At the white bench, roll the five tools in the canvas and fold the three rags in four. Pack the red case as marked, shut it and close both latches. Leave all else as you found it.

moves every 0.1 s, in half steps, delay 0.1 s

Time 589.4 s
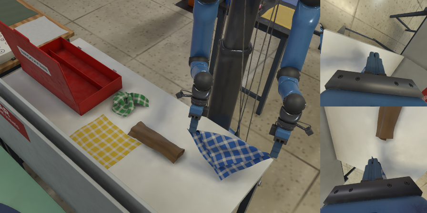C546 R541775476488593466531536588002e553755568 L620772444484592464461461417002e651747536

R493486497 L497494498
R498496499499500502500 L499498502500498500500
hold
hold
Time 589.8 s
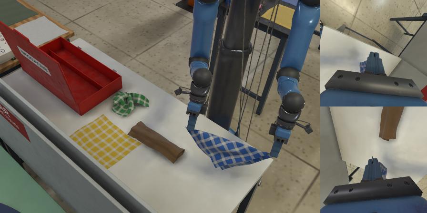C546 R539771475486592464534539586002e553755567 L619771443486592464466461414002e650747535

hold
hold
hold
hold
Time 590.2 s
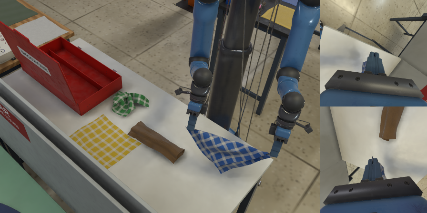C546 R539771475486592464534539586002e553755567 L619771443486592464466461414002e650747535

hold
hold
hold
hold
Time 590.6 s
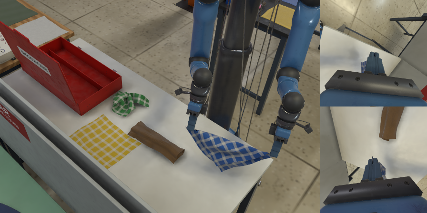C546 R539771475486592464534539586002e553755567 L619771443486592464466461414002e650747535

hold
hold
R500498500
hold
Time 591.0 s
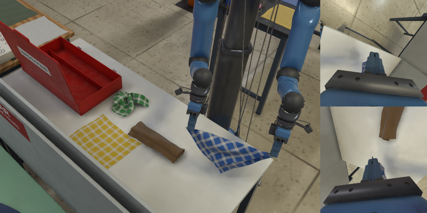C546 R539771475486592464534539586002e553755567 L619771443486592464466461414002e650747535

hold
hold
hold
hold
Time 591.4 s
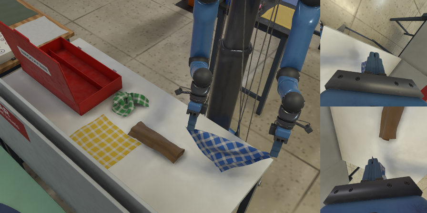C546 R539771475486592464534539586002e553755567 L619771443486592464466461414002e650747535

hold
hold
R496500489 L496498489
R492500475 L493500477
R487500464500502500500 L489502466
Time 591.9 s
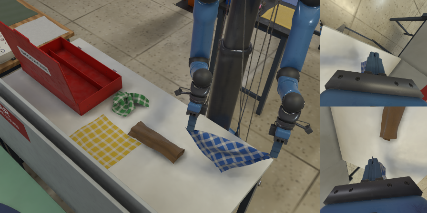C546 R539771474486592464533539586002e553755566 L619771442486592464466461414002e650747534

R484500459 L485502458
R484500456 L484500456
R486504460 L486504460
R492520475 L492520475
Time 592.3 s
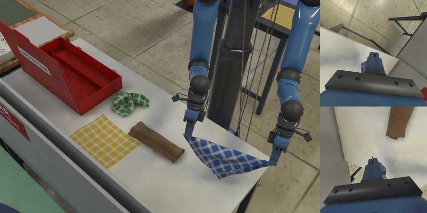C546 R535771464486592464534539586002e552754557 L615771433486592464466461414002e647743527

R499536494 L499536494499500502500
R506536515497500500500 L506536515
R513530528 L512532530497500500500
R514528534497500500500 L514528534497500500500
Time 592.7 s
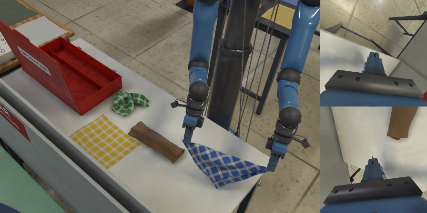C546 R535779464486592463534539585002e552754558 L615779432485592464466461415002e647743527

R514528534496500502500 L514528534
R512530533 L513530531499500502500
R511532532 L513532531498500503500
R512532530499500502500 L512532530
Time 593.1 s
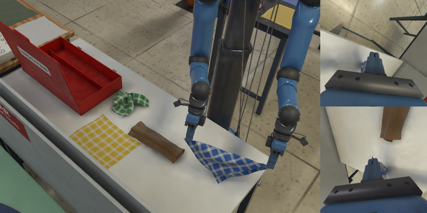C546 R538785472485591462534541585002e553755569 L619785440484591462466459415002e650747536

R513532531497500500500 L512532530497500500500
R513532531497500500500 L513530531
R512532533 L512532533
R512530533 L511532532497500500500
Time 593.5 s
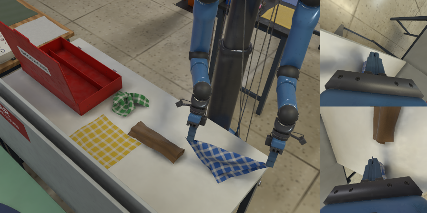C546 R541793478484590460534543584002e554755579 L621793447484590461466457416002e653751545

R512530530497500500500 L512532530
R512532530 L513532531499498502500
R513532531497500500500 L513532531499498502500
R513532531 L512532530497500500500
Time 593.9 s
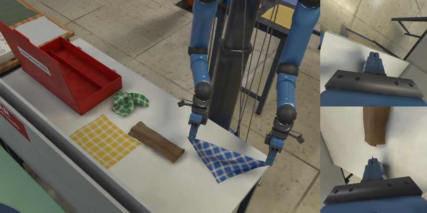C546 R544800485484590459534544583002e554753588 L624800454484590459467456416002e656753553

R511532532499500502500 L512532530
R511532532 L512532533499500502500
R513532531497500500500 L512532533
R512532530 L512532530497500500500
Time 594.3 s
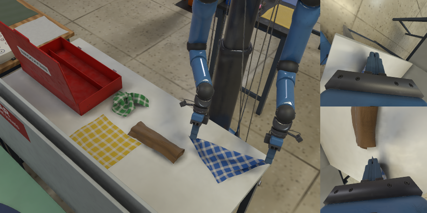C546 R547807492483589458533546583002e552752596 L627807461483589458467455417002e659754561

R512532530497500500500 L512532530497500500500
R513530531 L513532531
R512530533499500502500 L513530531499500502500
R512532533 L512530530497500500500
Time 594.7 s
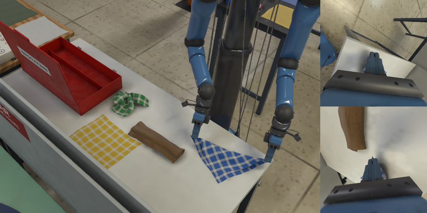C546 R549814499483588456533547582002e550749602 L630814467483588457467453418002e661755569

R512530530 L511530532497500500500
R512526530498500499500 L511526532
R512522530 L512522530
R510520529 L511518524
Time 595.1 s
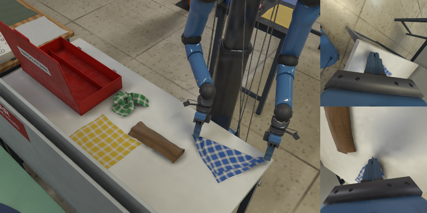C546 R552821506482588455533548581002e546748607 L632821474482588455467452419002e663755576

R508514519 L508514519
L504508511
hold
R500500500
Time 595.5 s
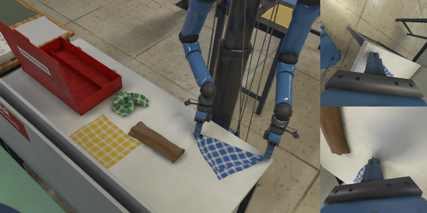C546 R553823509482588455533548581002e543746608 L634823478482588455467452419002e664755580

hold
hold
R500500500499500502515
hold
hold
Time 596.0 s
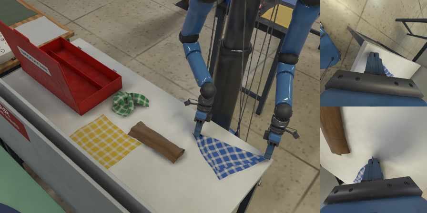C546 R554823509482588455533548581002e543746608 L634823478482588455467452419002e664755579

R500498500
hold
hold
hold
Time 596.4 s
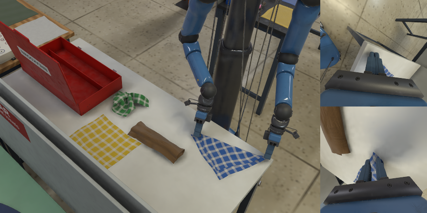C546 R554823509482587455533549581017e542746608 L634823478482588455467452419002e664755579

hold
R502482504501498498505
R502464507503498500510
R506456499504498498500
R511454486507496498500
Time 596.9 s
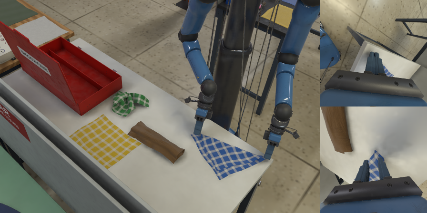C546 R554818510483588456532547582027e542746610 L634823478482588455467452419002e664755579

R516462464510492497500
R518472445512490494500
R520476439515490494500
R520476439515490494500
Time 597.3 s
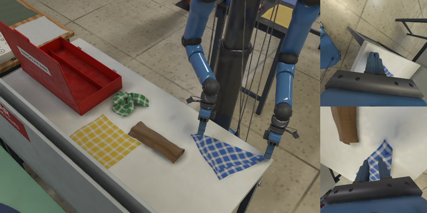C546 R557810501488592462528539587027e546749603 L634823478482588455467452419002e664755579

R519474441514490496500
R521474442514490496500
R521476442515492494500
R519474441515492494500
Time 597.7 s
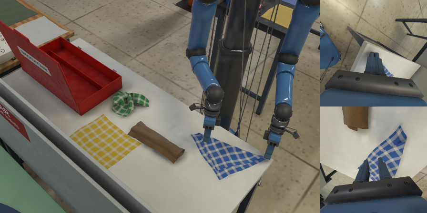C546 R562805488495596472523528593027e551754585 L634823478482588455467452419002e664755579

R519474441515490494500
R521476442515490494500
R518476445512490494500
R516476451511492496500
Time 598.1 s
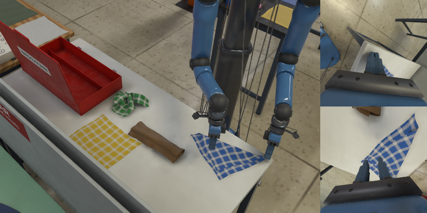C546 R567799475501599483517516597027e554755565 L634823478482588455467452419002e664755579

R513482462510494497500
R511486470507494498500
R505492484
R501496496501500498500
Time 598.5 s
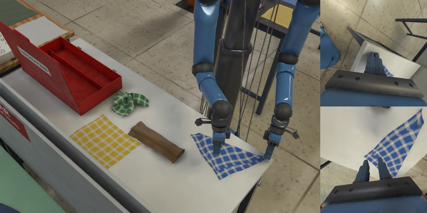C546 R569796467503599490512510599027e556753551 L634823478482588455467452419002e664755579

hold
hold
R500500500
hold
R501502498500494500500
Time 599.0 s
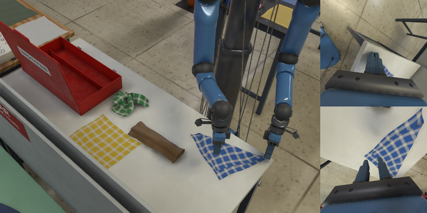C546 R569796467504599490512509599027e556752550 L634823478482588455467452419002e664755579

R504508495500486500500
R506514492502478501500
R506518489502470501500
R507520488502466501500
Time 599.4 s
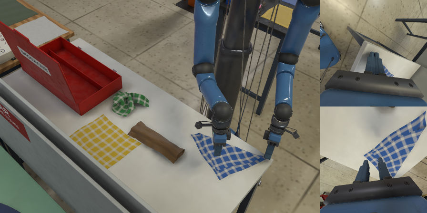C546 R570797466505600491502509600027e557752549 L634823478482588455467452419002e664755579

R509522489502466504500
R507522488502466504500
R507522488502464501500
R509522489502464501500
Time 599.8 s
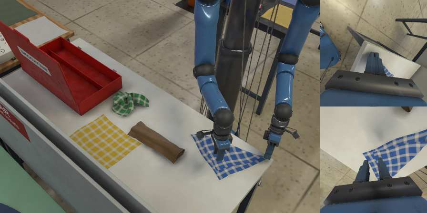C546 R571802463504600494476507597027e557751545 L634823478482588455467452419002e664755579

R507520488502466501500
R507520488503466502500
R507522488503466502500
R507520488502466501500
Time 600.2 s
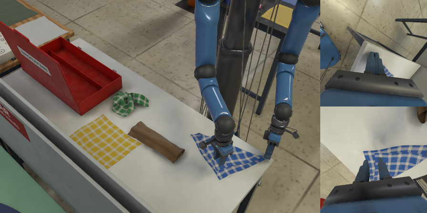C546 R573807460504600498450504587027e558750541 L634823478482588455467452419002e664755579

R506520489502466501500
R506522489500466503500
R506526492500464503500
R507528491499464502500
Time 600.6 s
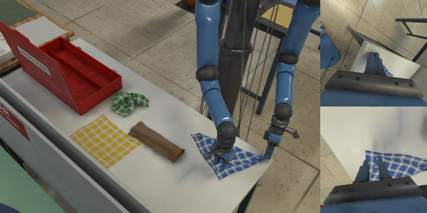C546 R575813458503600500429502570027e560748536 L634823478482588455467452419002e664755579

R506528492499466502500
R505526494499468502500
R506524492499468502500
R505522494499472502500
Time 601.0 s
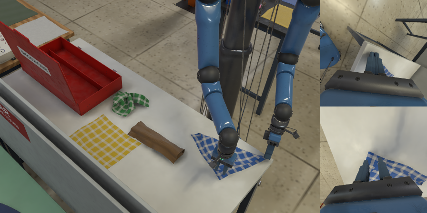C546 R576819456502600500413501549027e561746533 L634823478482588455467452419002e664755579

R504518495499480502500
R501510496499486502500
hold
R500500500
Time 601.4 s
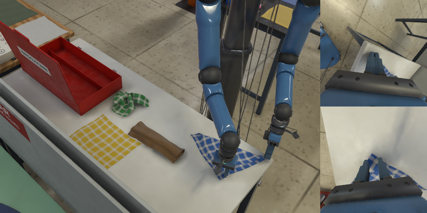C546 R577823455500600500406500533027e562745531 L634823478482588455467452419002e664755579

hold
hold
R500512500
R498524499
R497518500
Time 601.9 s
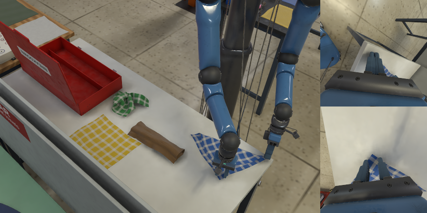C546 R577824454500600500406500533027e562745530 L634823478482588455467452419002e664755579

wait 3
R500502500
R500504500
hold
R500504500500502500495 L500500500
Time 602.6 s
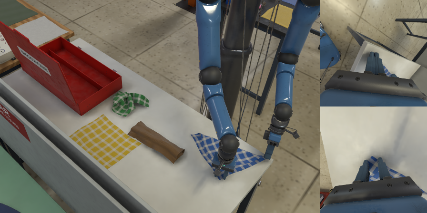C546 R577826454500600500406500533027e562744530 L634823478482588455467452419002e664755579

hold
hold
hold
hold
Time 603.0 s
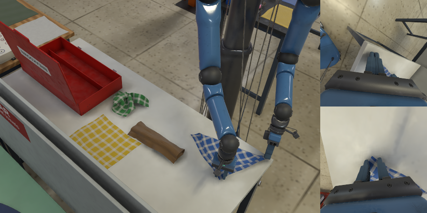C546 R577826454500600500406500534023e562744529 L634823478482588455467452419002e664755579

hold
R500504500500498500495
hold
R499504502500500500495
hold
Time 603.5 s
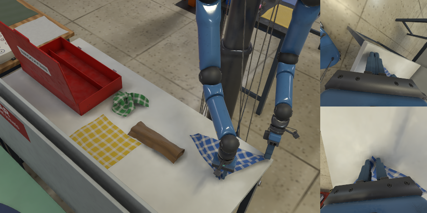C546 R577826454500600500406500533018e562744529 L634823478482588455467452419002e664755579

R500504500500500500496
hold
R499506502500500500497
hold
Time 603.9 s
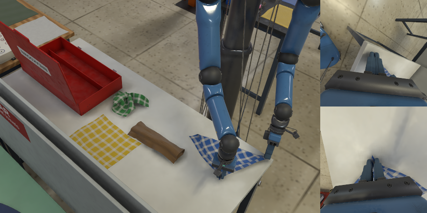C546 R577826454500600500406500533010e562744529 L634823478482588455467452419002e664755579

R499504502502500501495
hold
R500506500500500500500
hold
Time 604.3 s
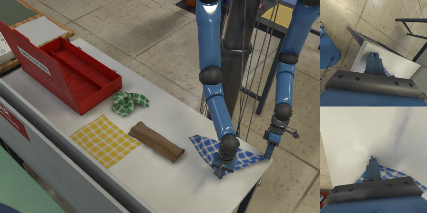C546 R577826454500600500406500533000e562744529 L634823478482588455467452419002e664755579

R499504502
hold
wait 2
R500496500500506500510
R499492502500512500511
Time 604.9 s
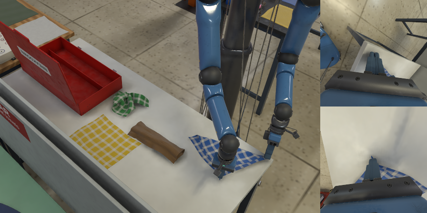C546 R577826454500600500406500533000e562744529 L634823478482588455467452419002e664755579

R499492502500520500500
R499492502500530500513
R499494502500536500500
R500496503500538500504
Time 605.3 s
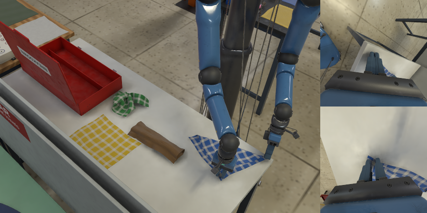C546 R576825455500600500412500548014e562745530 L634823478482588455467452419002e664755579

R500496503500538500500
R499496502500538500504
R499496502500538500500
R500496500500536500503
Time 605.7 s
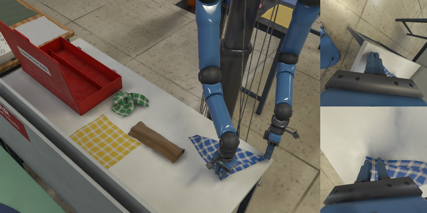C546 R576824455500600500430500571022e561745531 L634823478482588455467452419002e664755579

R500496500500534500500
R499496502500532500500
R500496503500526500500
R502498501500520500500
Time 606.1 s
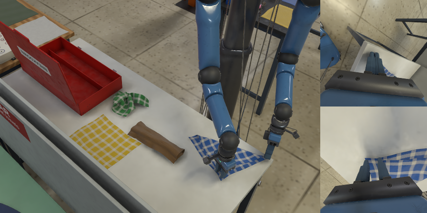C546 R576823455500600500454500589025e561746532 L634823478482588455467452419002e664755579

hold
R500500500500504500503
hold
hold
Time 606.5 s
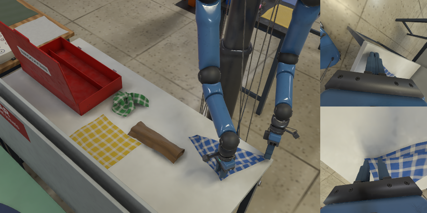C546 R576823455500600500460500592025e561746532 L634823478482588455467452419002e664755579

hold
hold
hold
R502504501500492500500
R506512502500484500500
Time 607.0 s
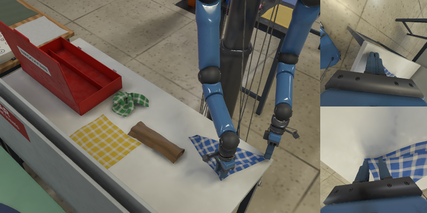C546 R576823455500600500460500592028e561746532 L634823478482588455467452419002e664755579

R509514502500484500500
R509512502500486500500
R506508502500490500500
hold
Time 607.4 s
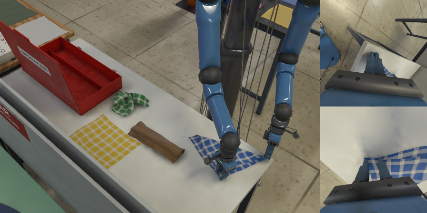C546 R578826456500600500450500587028e562745531 L634823478482588455467452419002e664755579

hold
R500500500
R500502500
R500504500
hold
R500504500500500500493
hold
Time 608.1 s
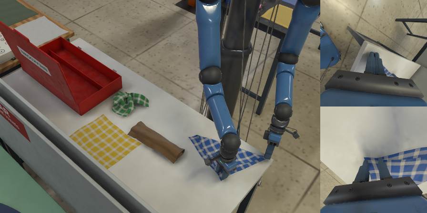C546 R578826456500600500449500586028e562745531 L634823478482588455467452419002e664755579

hold
hold
R500504500500500500496
hold
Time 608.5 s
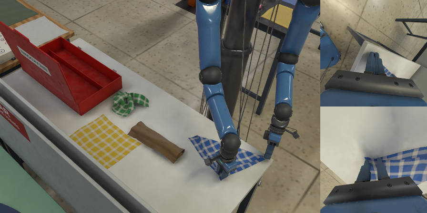C546 R578826456500600500449500586018e562745530 L634823478482588455467452419002e664755579

R500504503500500500495
hold
R499504502500500500496
hold
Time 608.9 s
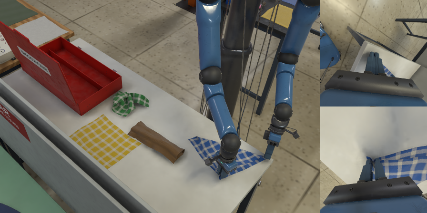C546 R578826456500600500448500586009e562745531 L634823478482588455467452419002e664755579

R500506500500500500497
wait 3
R499504502
hold
hold
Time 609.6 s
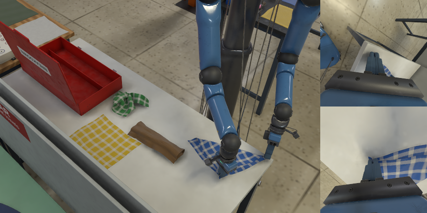C546 R578826456500600500448500586003e562745530 L634823478482588455467452419002e664755579

hold
hold
hold
hold
hold
hold
R499502502
hold
R500504500
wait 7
R499502502
hold
hold
R500504503
hold
hold
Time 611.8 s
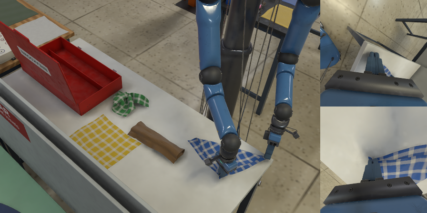C546 R578826456500600500448500586003e562745531 L634823478482588455467452419002e664755579

hold
hold
hold
R499506502
hold
R499504502
hold
hold
hold
R500506503
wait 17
R496490505497504500500 L498486499504500498500
